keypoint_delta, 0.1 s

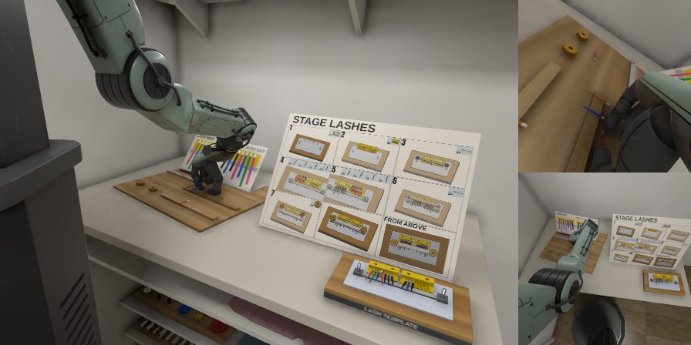R -149 378 921, -2 100 2, -69 -2 72, 13, tips 22 34 128, 23 79 130, 8 52 90, -13 49 80. Base. Camera 384, 1 32 95, 100 -3 0

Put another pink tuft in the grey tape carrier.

R500500500495501505505501495t500505500i500495500m500500500r500500499 B500500500
